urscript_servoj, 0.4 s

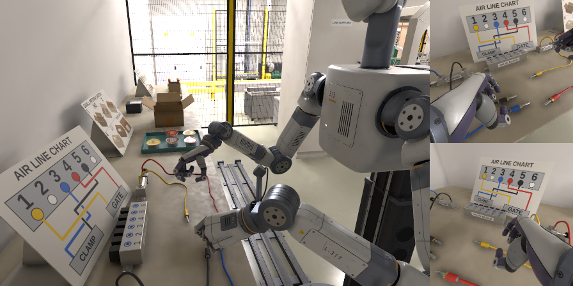R joints 17 13 -11 112 33 -72 28, 567 -92 82, 10 56 -83, 99 4 14, 18, tips 16 24 106, 17 70 107, 6 44 74, -10 40 66, -21 39 59. L joints 14 38 -19 119 45 -65 40, 514 155 62, 2 -50 -87, -100 6 -6, 19, tips 16 -23 107, 17 -71 107, 6 -44 74, -10 -40 67, -22 -39 60. Torso joints 720. Base. Camera 595 703 525, -13 -93 -35, -99 14 -1
servoj([0.3033, 0.2278, -0.1972, 1.9563, 0.5774, -1.2607, 0.4928]) # right
rq_move(206) # right
set_thumb([0.016, 0.024, 0.106]) # right
set_index([0.017, 0.070, 0.107]) # right
set_middle([0.006, 0.044, 0.074]) # right
set_ring([-0.010, 0.040, 0.066]) # right
set_little([-0.021, 0.039, 0.059]) # right
servoj([0.2433, 0.6638, -0.3247, 2.0787, 0.7940, -1.1340, 0.7035]) # left
rq_move(204) # left
set_thumb([0.016, -0.023, 0.107]) # left
set_index([0.017, -0.071, 0.107]) # left
set_middle([0.006, -0.044, 0.074]) # left
set_ring([-0.010, -0.040, 0.067]) # left
set_little([-0.022, -0.039, 0.060]) # left
set_torso([0.720])
set_base([0.000, 0.000, 0.0000])

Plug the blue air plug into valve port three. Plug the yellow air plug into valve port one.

servoj([0.4276, 0.2277, -0.3736, 1.7890, 0.5061, -1.2539, 0.5829]) # right
rq_move(205) # right
set_thumb([0.016, 0.023, 0.106]) # right
servoj([0.2308, 0.6564, -0.3410, 2.0722, 0.7623, -1.1225, 0.6973]) # left
set_index([0.016, -0.071, 0.108]) # left
set_little([-0.021, -0.039, 0.059]) # left
